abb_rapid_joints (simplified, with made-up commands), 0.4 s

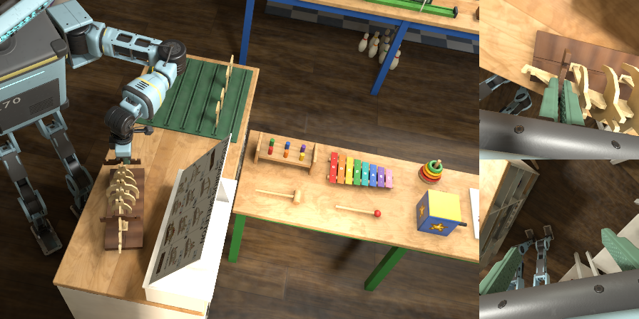R joints -3 131 33 104 127 -84 33, 433 -345 374, 0 0 -100, 0 -100 0, 110. L joints 110 45 -92 115 89 -89 128, 438 190 170, 0 1 -100, 85 -53 -1, 5. Torso joints 455. Base. Camera 1369 -210 1567, -41 42 -81, 61 79 9
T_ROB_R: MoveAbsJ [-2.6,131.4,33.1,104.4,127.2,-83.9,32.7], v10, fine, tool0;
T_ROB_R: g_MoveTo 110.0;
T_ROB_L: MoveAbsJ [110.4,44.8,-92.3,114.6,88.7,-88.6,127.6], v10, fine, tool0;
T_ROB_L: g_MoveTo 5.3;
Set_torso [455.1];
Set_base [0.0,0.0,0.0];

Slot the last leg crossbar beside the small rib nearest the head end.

T_ROB_L: MoveAbsJ [109.0,45.0,-92.9,113.9,87.2,-87.5,126.8], v40, fine, tool0;
T_ROB_L: g_MoveTo 0.3;
